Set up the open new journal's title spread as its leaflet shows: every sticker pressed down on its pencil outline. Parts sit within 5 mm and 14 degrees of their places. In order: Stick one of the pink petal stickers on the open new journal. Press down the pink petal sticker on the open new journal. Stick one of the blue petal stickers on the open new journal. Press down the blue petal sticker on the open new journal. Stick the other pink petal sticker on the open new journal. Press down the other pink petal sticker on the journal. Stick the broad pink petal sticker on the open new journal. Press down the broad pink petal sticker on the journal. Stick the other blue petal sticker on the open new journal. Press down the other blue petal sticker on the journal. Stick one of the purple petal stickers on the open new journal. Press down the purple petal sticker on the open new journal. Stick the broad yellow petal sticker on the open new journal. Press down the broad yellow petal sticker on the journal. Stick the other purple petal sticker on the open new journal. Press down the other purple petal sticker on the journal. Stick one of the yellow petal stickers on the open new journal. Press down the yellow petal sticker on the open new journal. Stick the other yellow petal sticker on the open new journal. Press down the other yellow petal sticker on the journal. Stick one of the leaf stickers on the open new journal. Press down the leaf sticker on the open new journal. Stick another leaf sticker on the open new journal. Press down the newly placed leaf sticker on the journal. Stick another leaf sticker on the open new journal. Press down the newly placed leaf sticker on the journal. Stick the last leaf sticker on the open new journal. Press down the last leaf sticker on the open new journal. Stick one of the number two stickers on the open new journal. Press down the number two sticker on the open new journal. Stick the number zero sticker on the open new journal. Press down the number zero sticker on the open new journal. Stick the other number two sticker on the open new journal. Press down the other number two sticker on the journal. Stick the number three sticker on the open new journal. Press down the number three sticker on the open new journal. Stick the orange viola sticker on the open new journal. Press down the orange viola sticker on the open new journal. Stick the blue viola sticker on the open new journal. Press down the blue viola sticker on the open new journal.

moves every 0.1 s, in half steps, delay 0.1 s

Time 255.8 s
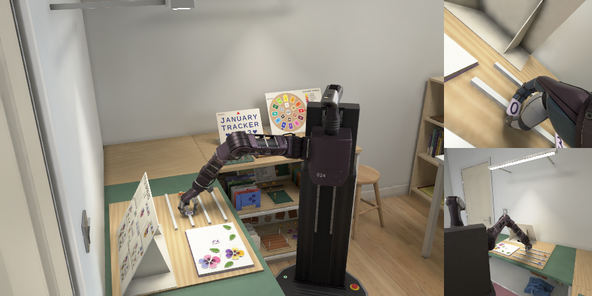C523 R454748654500600495404498473031t513517605i520561605m505561605r492534553l482533548e512657635

R502486502
hold
hold
R503488485500502500500
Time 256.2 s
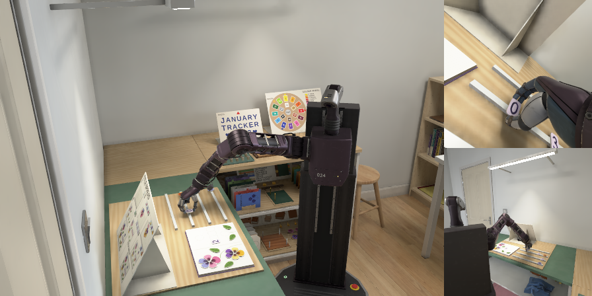C523 R454745654500600495404498474031t513517605i520561605m505561605r492534553l482533547e512655635

R505478468500504500500e516478490
R510468443500506500500e530468479
R516468423500510500500e544468466
R527470400500516500500e559470452
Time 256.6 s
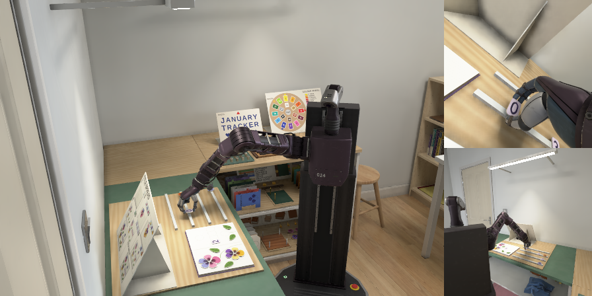C523 R455742648500600495403498476031t513517605i520561605m505561605r492534553l482533547e516651633

R540478391500520500500
R553486388500520500500
R565496394500516500500
R576510408500506500500
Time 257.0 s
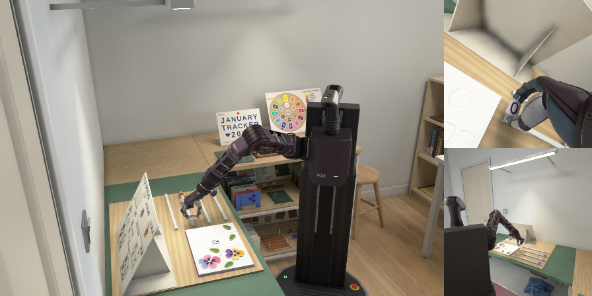C523 R461737627499600495401498488031t513517605i520561605m505561605r492534553l482533547e530646621

R582522425500494500500
R576528447500484500500
R564530466500480498500
R543526482500480498500
